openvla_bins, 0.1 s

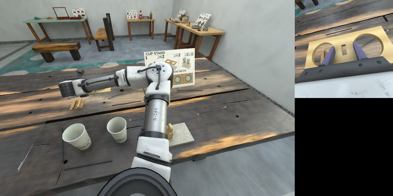R -354 -62 649, -19 -12 97, 97 -16 17, 56. Base. Camera 563, 0 -73 -68

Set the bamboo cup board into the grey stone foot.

149 125 123 128 128 128 107 128 128 128
